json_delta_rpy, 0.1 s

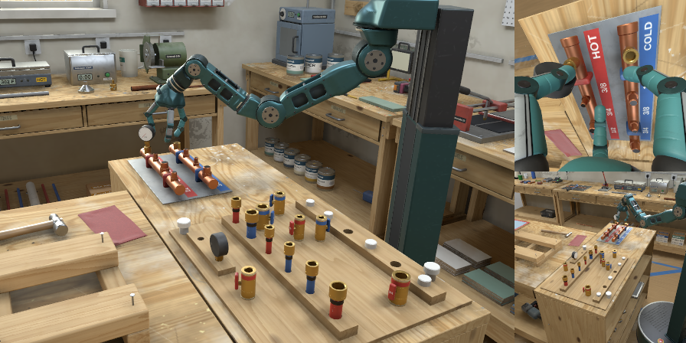R 707 -9 109, 15 3 -99, -97 21 -14, 70, tips 0 -45 153, 37 21 152, -37 21 152. Base. Camera 384 1509 594, 2 -93 -37, -100 -3 3

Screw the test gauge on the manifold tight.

{"arm": {"position": {"x": 1.8, "y": 8.6, "z": 0.0}, "rotation": {"roll": 0.0, "pitch": -0.1, "yaw": 0.5}, "grip": 0.46, "thumb": {"thumb_x": 0.0, "thumb_y": 1.6, "thumb_z": -0.3}}}
